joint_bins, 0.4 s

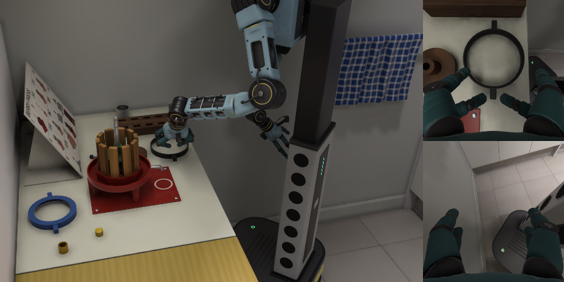R joints 16 -5 -126 23 -104 63 119, 44 -188 700, -51 -47 -72, -56 82 -13, 112, tips 19 -66 131, 19 66 131, -19 66 131, -19 -66 131. L joints -34 21 11 104 52 -55 28, 309 300 877, 36 -35 -87, -70 -71 0, 105, tips 19 76 127, 19 -46 130, -19 -18 109, -19 18 109. Torso joints 920. Base. Camera -548 1636 1857, 40 -76 -52, -88 -48 3

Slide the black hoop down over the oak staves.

128 128 128 128 128 128 128 255 128 128 128 128 128 128 128 128 128 128 128 128 131 127 125 119 129 133 123 255 128 128 128 128 122 128 128 128 128 128 128 128 128 128 128 128
